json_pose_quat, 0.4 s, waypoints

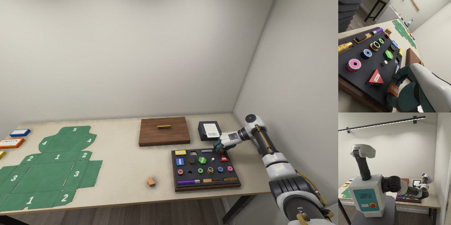R 456 -421 53, 19 13 -97, 17 97 16, 24, tips 15 28 124, 24 67 125, 6 67 125, -10 43 56, -22 42 51. Base. Camera 75 -27 706, 75 -19 -63, -25 -97 0
{"arm": {"position": [0.456, -0.421, 0.053], "rotation": [0.092, 0.091, 0.989, 0.074], "gripper": 0.024, "thumb": [0.015, 0.028, 0.124], "index": [0.024, 0.067, 0.125], "middle": [0.006, 0.067, 0.125], "ring": [-0.010, 0.043, 0.056], "little": [-0.022, 0.042, 0.051]}, "base": [0.000, 0.000, 0.000]}

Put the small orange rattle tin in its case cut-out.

{"arm": {"position": [0.456, -0.421, 0.052], "gripper": 0.031, "thumb": [0.015, 0.025, 0.125], "index": [0.024, 0.071, 0.125], "middle": [0.006, 0.070, 0.125], "ring": [-0.011, 0.042, 0.056], "little": [-0.021, 0.041, 0.052]}, "base": [0.000, 0.001, 0.000]}
